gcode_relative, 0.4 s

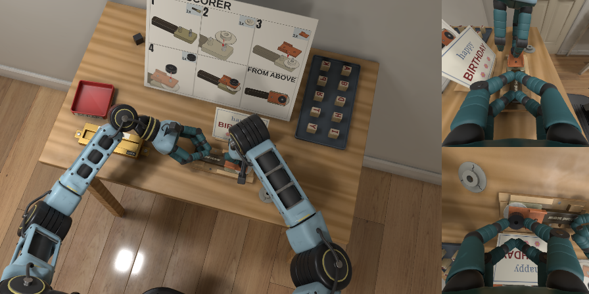R 570 -13 861, 14 3 -99, -20 98 0, 20, tips 18 -16 131, 19 20 131, -19 4 127, -19 -5 127. L 542 93 855, 9 -88 -47, -100 -10 0, 0, tips 19 5 130, 19 -8 131, -19 -7 130, -19 6 130. Base. Camera 177 -91 1964, 33 12 -94, 35 -94 0

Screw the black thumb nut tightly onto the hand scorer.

T1 G91 G1 X0.6 Y-1.8 Z0.8 A0.1 B0.1 C-5.4 S4.5
T2 G91 G1 X0.0 Y0.0 Z0.0 A0.0 B0.0 C0.0 S0.5
